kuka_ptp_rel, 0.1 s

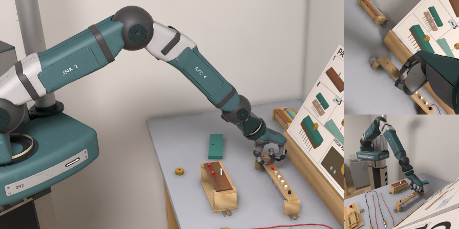R joints -66 61 80 2 0, 320 629 53, 0 0 -100, 40 92 0, 0, tips 18 36 106, 19 55 107, 6 44 66. Torso joints 751. Base. Camera 1064 -380 837, -67 59 -44, 68 73 -6

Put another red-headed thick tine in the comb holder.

PTP_REL {A1 -0.04, A2 -1.55, A3 0.68, A4 0.88, A5 0.03}
